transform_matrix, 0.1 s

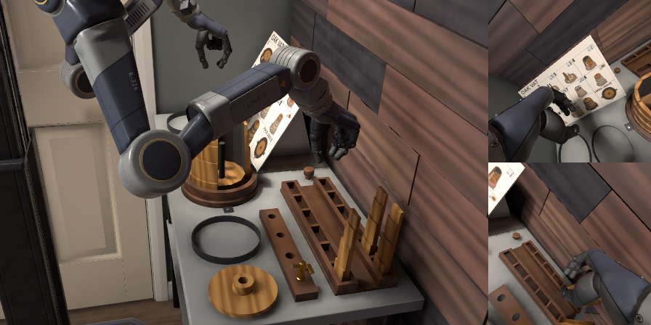R 533 -181 204, 0 0 -100, 95 31 0, 24, tips 15 27 124, 24 66 125, 7 66 126, -10 40 66, -22 39 60. L 378 272 251, 0 0 -100, -100 -9 0, 24, tips 15 -27 125, 24 -66 126, 6 -66 125, -10 -40 66, -22 -39 60. Base. Camera 149 -1027 703, 21 84 -50, 97 -23 3
right matrix: -0.306 0.952 -0.001 0.533 0.952 0.306 0.003 -0.181 0.003 0.000 -1.000 0.204; gripper: 0.024; thumb: 0.015 0.027 0.124; index: 0.024 0.066 0.125; middle: 0.007 0.066 0.126; ring: -0.010 0.040 0.066; little: -0.022 0.039 0.060
left matrix: 0.086 -0.996 0.003 0.378 -0.996 -0.086 0.003 0.272 -0.002 -0.003 -1.000 0.251; gripper: 0.024; thumb: 0.015 -0.027 0.125; index: 0.024 -0.066 0.126; middle: 0.006 -0.066 0.125; ring: -0.010 -0.040 0.066; little: -0.022 -0.039 0.060
base: 0.000 0.000 0.000

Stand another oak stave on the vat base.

right matrix: -0.179 0.984 0.005 0.570 0.984 0.179 -0.002 -0.216 -0.003 0.004 -1.000 0.204; middle: 0.007 0.066 0.125; ring: -0.010 0.040 0.065; little: -0.021 0.040 0.059
left matrix: 0.086 -0.996 0.003 0.379 -0.996 -0.086 0.002 0.272 -0.002 -0.003 -1.000 0.251; little: -0.021 -0.039 0.059
